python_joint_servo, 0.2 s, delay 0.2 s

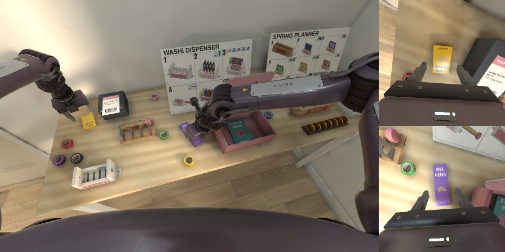R joints 93 27 -116 107 -48 -21 130, 486 -20 65, 33 22 -92, 56 -83 0, 67. L joints 92 48 -120 51 -65 16 128, 577 493 62, 6 4 -100, 51 -86 0, 77. Torso joints 742. Base. Head 0 56. Camera 130 3 640, 55 0 -83, 0 -100 0
right.servo_j([1.621, 0.470, -2.020, 1.860, -0.833, -0.362, 2.270])
right.gripper.move(0.067)
left.servo_j([1.608, 0.840, -2.094, 0.896, -1.127, 0.274, 2.231])
left.gripper.move(0.077)
torso.move(0.742)
base.move(0.000, 0.000, 0.000)
head.move(-0.001, 0.977)

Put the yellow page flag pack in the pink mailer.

right.servo_j([1.609, 0.469, -2.024, 1.850, -0.815, -0.370, 2.257])
left.servo_j([1.595, 0.836, -2.091, 0.886, -1.114, 0.275, 2.230])
head.move(0.001, 0.977)
